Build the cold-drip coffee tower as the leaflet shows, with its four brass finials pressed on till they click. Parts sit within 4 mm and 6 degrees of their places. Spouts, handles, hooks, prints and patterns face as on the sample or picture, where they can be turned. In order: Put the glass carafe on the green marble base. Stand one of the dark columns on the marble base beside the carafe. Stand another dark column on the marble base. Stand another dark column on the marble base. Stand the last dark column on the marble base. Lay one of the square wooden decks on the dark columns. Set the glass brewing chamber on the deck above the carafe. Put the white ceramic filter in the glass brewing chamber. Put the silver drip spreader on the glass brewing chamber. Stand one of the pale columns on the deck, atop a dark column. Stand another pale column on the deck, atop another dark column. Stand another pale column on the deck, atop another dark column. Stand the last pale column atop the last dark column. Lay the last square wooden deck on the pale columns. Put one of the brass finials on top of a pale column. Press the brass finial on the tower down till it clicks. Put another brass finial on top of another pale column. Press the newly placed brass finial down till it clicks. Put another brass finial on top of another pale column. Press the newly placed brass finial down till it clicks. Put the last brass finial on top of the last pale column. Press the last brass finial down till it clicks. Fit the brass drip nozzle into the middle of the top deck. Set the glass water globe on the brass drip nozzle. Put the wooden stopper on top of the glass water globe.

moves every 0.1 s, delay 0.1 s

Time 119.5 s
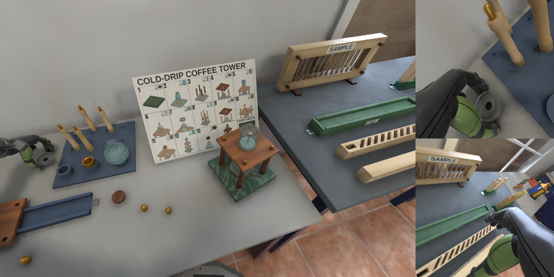C549 R631551355500600500566500575096t515488623i521606624m504606625r487607622l472604602e623547275 L352640353500600500507500400063t515492625i524414625m506414625r490460566l479461560e369559262

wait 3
Lt500495500i500505500m500505500
hold
Li500505500m500505500
Lt500496500i500504500m500505500
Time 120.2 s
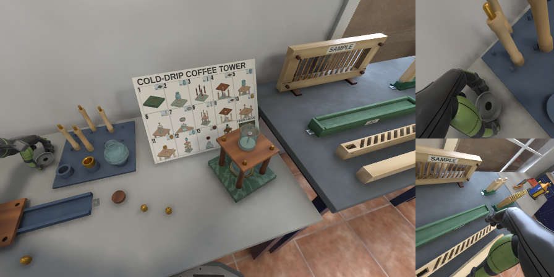C549 R631551355500600500566500575096t515488623i521606624m504606625r487607622l472604602e623547275 L352641353500600500507500400055t515488625i524419625m506418625r490460566l479461560e369559262

Lt500496500
Li500502500m500501500
Lt500485498i499507499m500506499r500500498l500500498
Lt501474495i499512498m500511497r500500497
L501494499i499512498m500512497r500500497l501500497
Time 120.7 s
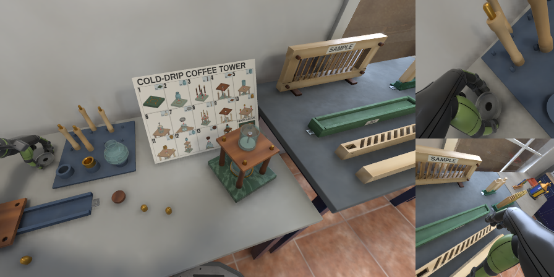C549 R631551355500600500566500575096t515488623i521606624m504606625r487607622l472604602e623547275 L352641353500600500507500400048t515485624i523422625m506421625r490460565l479461559e369559262

L501485499t502479496r500500497
L502472499t501484497i499510499m500509498r500500497l501499498
L504460499500501500500t501488498i499508499m500507499r500500497l500500498
L509453499500503500500t501490499i499506500m500506499r500500497l500500498
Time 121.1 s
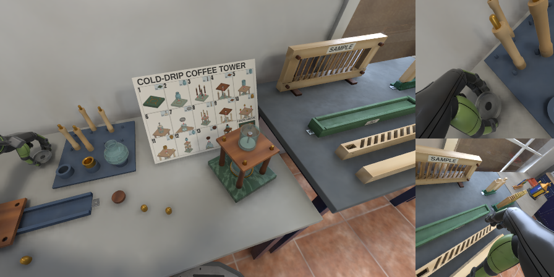C549 R631551355500600500566500575096t515488623i521606624m504606625r487607622l472604602e623547275 L352633353500600500507500400048t515485624i524423625m506422625r490460561l479460556e367556258

L517450498500504500500t501492499i499505499m500505499r500500497l500500498
L527453497500506499500t501493500i500504500m500504500l500499498
L535459497500507499500r500499498
L543468497500508500500t500493500i500503500m500503500r499498499l500499499
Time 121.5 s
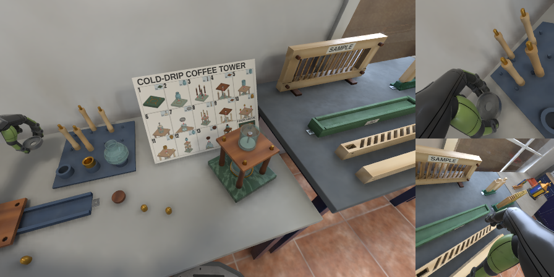C549 R631551355500600500566500575096t515488623i521606624m504606625r487607622l472604602e623547275 L361613352500600500500500400049t515486625i524423625m506422625r490460558l479460553e366552253

L549476497500508500500
L552483496500509500500t500494499r500499501l500500501
L553487495500509500500t500495499r500500502
L553489495499508499500i499502499m500502499l501501502
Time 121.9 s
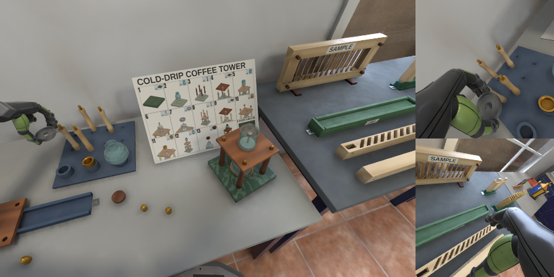C549 R631551355500600500566500575096t515488623i521606624m504606625r487607622l472604602e623547275 L381603351499600501488501401049t515486625i524423626m506422626r490458558l478459553e366552252

L553490496499508499500t501495500r500501502
Re499500500 L554491496500509500500t501493500i499503500m500503499e503495513
L554491496500509500500t501490499i500505500m500505499r500500499l500500499
L554490496500508499500t501487499i500506500m500506499r500499498l500499498
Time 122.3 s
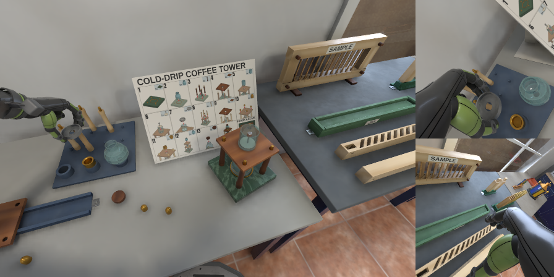C549 R631551355500600500566500575096t515488623i521606624m504606625r487607622l472604602e623547275 L404600349499600500476500403049t516486625i523422625m506422625r490459560l479460555e367551257

L553491496500508499500t500488499r500499497
L553490495500508500500t500490499i499505499m501505499l500499498
Re500500499 L553490495500508500500t500492499i499504499m501504499r500499498e510494527
L553490496500509499500t500494499i499503499m500503499r500499500e512491529
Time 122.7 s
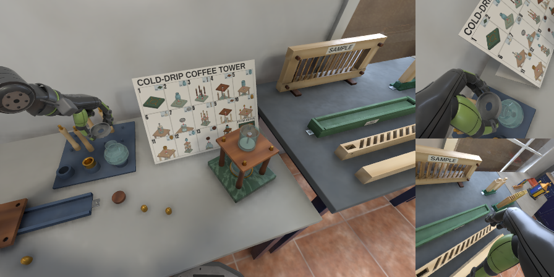C549 R631551355500600500566500575096t515488623i521606624m504606625r487607622l472604602e623547275 L427596348500600500464500407048t516486625i524423625m506422625r490458557l478459552e370550268

L553490496500509499500t500495500r500500501l501501501e515493532
L553491496500508500500t500493499r500501502l501501502
L553491496500508500500t501490499i500504500m500504499l500500501
L553491496500508500500t501488498i500505500m500505499r499500499l500499499
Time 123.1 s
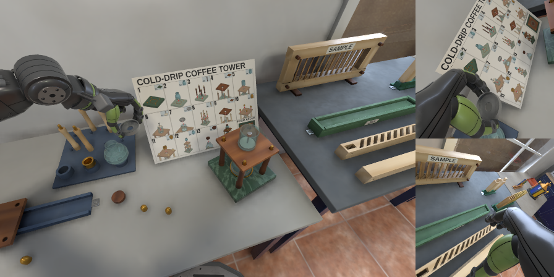C549 R631551355500600500566500575096t515488623i521606624m504606625r487607622l472604602e623547275 L450592346500600500453500412049t516486624i524423625m506422625r490458559l479460553e377547282

L553490496500508500500e527490535
L552490495500509499500t500490499r500499498
L552490495500509499500t500491499l500500499
L552490496501508500500t500492500i499505500m500504500
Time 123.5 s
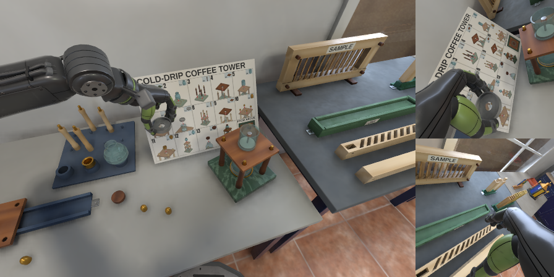C549 R631551355500600500566500575096t515488623i521606624m504606625r487607622l472604602e623547275 L473588345500600500442500419048t516485624i524422625m506422625r490458557l478459552e389543296

L552490496501508500500t500493500i499504500
L553490496500508499500r500500501l501500501e541491527
L553490496500508499500t500494499i499503499m501503499e542490524
L552490496500507500500t500495499r500501502l501501502e543490521
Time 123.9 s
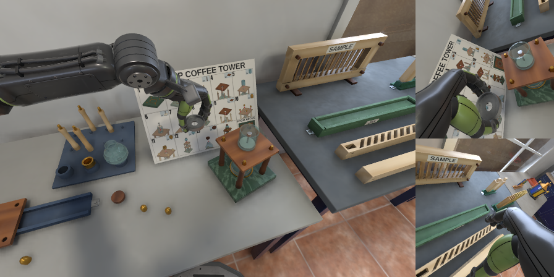C549 R631551355500600500566500575096t515488623i521606624m504606625r487607622l472604602e623547275 L496585343500600500433500426049t516486625i524423626m506422626r490458557l478459552e407539308

L552490496501506500500i500502499m500502499r500501502l500501502
L550491496501505499500t500492500i500503500m500503500
L548493496500504499500t501489499i500504500m500504499
L538500496t501487499i499506500m500506499r500499498l500499499
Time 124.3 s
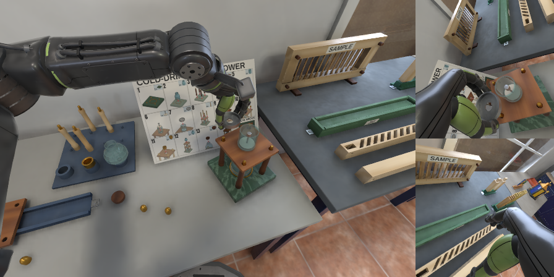C549 R631551355500600500566500575096t515488623i521606624m504606625r487607622l472604602e622547275 L519581342500600500426500432049t515486624i524422625m506422625r490458559l478460554e426537315

L523508497t501489499l500499498
L509510499501500499500t500491499i499505499m500505499r500499498
L502505499t500493499i499504499m500504499
Lt500495499i499503499m500503499r499500500l501500500
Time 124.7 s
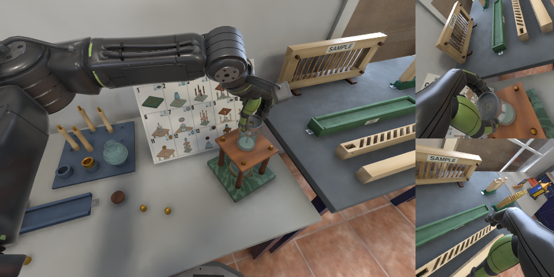C549 R631551355500600500566500575096t515488623i521606624m504606625r487607622l472604602e622547275 L528584341500600500426500433049t516486624i524423625m506422625r490457557l478459552e432539316

Lt500495500r500501501l501501501
Lt501492499i500503500r500501502
L499499499t501489499i500505500m500504499r500500501
L498499499t501487499m500505499r500499499l500499499
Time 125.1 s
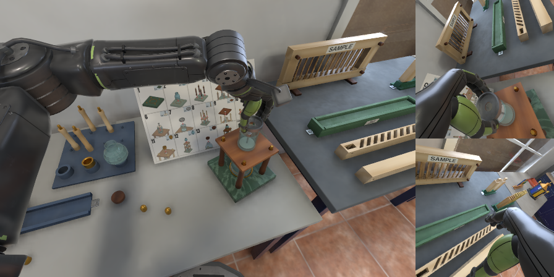C549 R631551355500600500566500575096t515488623i521606624m504606625r487607622l472604602e622547275 L528584341501600500426501433049t516486624i524423625m506422625r490458559l479460553e432539317

L497499499t500489499r500499498
L497499499t500490499
Lt500492499i499505499m500504499
Lt500493499i499504499
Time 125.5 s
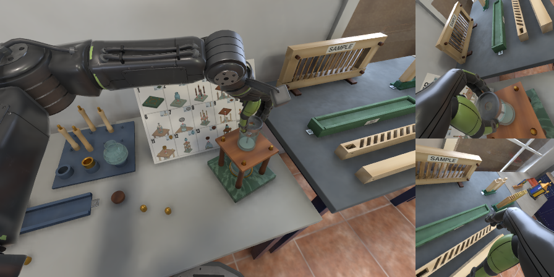C549 R631551355500600500566500575096t515488623i521606624m504606625r487607622l472604602e622547275 L528585341501600500426501433048t516485624i524422625m506422625r490457557l478459552e432539316

L499499499t500494500l500500501
L499500499r500500501
L498504499t500490499
L498509499t501488499i499504500m501504500r499500500
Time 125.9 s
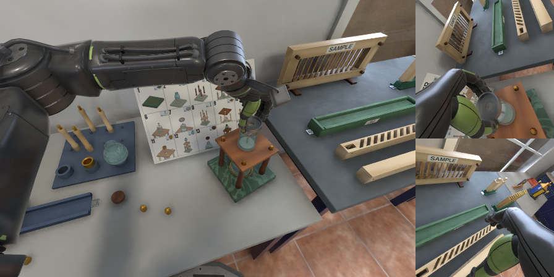C549 R631551355500600500566500575096t515488623i521606624m504606625r487607622l472604602e622547275 L528585341501600500426501433049t516487625i524423625m506423625r490457558l478459552e431539317

L498510499r499500499l500500499
L498508500i500505500m500505499r500500498e499501500
L499506499499500500500t500491499
L499505499t500493499i499505500m500504499
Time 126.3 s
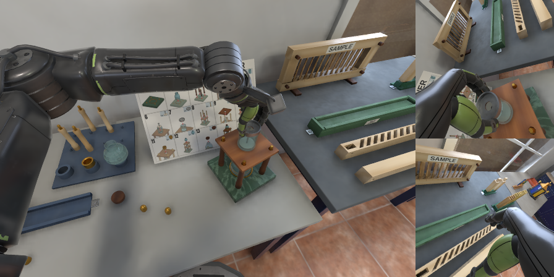C549 R631551355500600500566500575096t515488623i521606624m504606625r487607622l472604602e622547274 L527589341501600500426500433048t516485625i524422625m506422625r490458557l478459552e431541317

L499503499t500494499i499504499r500500501
Lt500495500i499503500m500503500r500500502l501501502
Lt500494500r500501502
L499501499t500491499i500504499m500504499
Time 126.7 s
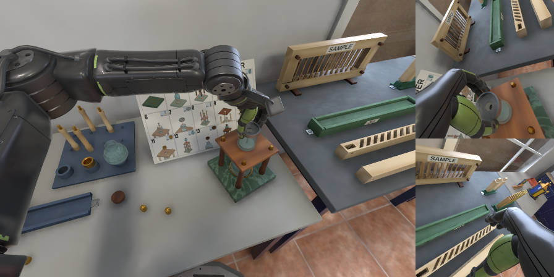C549 R631551355500600500566500575096t515488623i521606624m504606625r487607622l472604602e622547275 L527590341501600499426500433049t516487625i524423626m506422625r490458558l478459553e431541317

Lt500493499i500503499m500503499
L499500499t500498500i500501500m500501500r500499499
L499498499t500502500i500499500m500499500l500500499
Lt500504500i500497500m500497500
L498496499t500505500i500495500m500495500
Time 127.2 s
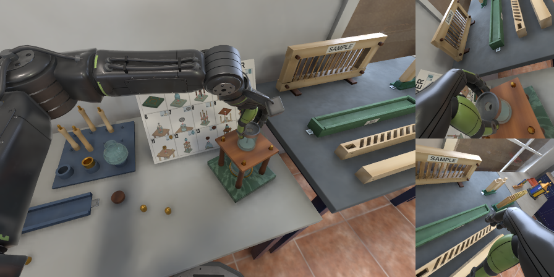C549 R631551355500600500566500575096t515488623i521606624m504606625r487607622l472604602e622547275 L527590341501600499426500433053t515488624i524421625m506421625r490458558l478460553e431541317

L498489498t500505500i500493500m500494500r500502503l500501503
L496482499t500502500i500495500r500502504l500501504
L483481501r500501503l500501503
L467484503500499500500r500500502l501500502
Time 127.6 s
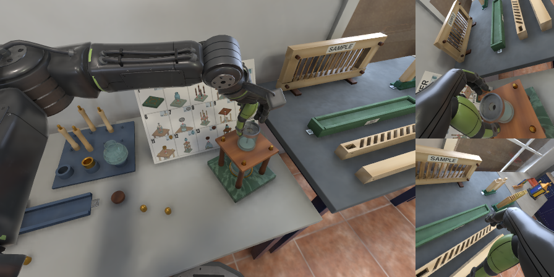C549 R631551355500600500566500575096t515488623i521606624m504606625r487607622l472604602e622547275 L524585341500600499426500433062t515492624i524415625m506415625r490459561l478461556e428539316

L454490505500497499500r500500502l501500502
L447496506500496500500e456501486
L445499506500495500500r500500502l500500502e457501483
L446499506500494500500r500500502l500500502e457502480
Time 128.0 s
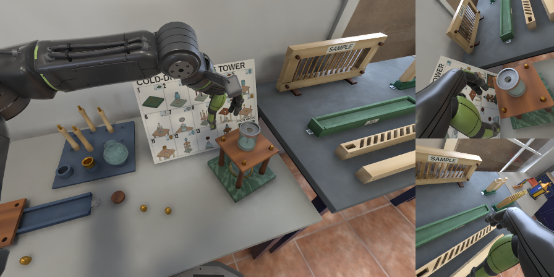C549 R631551355500600500566500575096t515488623i521606624m504606625r487607622l472604602e623547275 L504582344501600500430501429062t515492624i524415625m506415625r490459563l479461558e410539310

L446499507500494500500r500500502
L446499507500494501500r500500502
L446499509500494501500
L447499511500494500500
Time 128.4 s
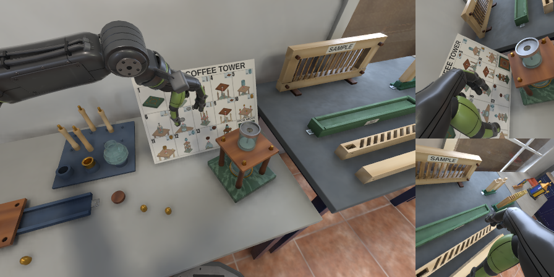C549 R631551355500600500566500575096t515488623i521606624m504606625r487607622l472604602e623547275 L481582348501600500436501423062t515492624i524415625m506415625r490459566l479461560e393541300

L447499513500494500500e473502475
L447498515500493500500
L448498517500493500500
L449499518500494501500
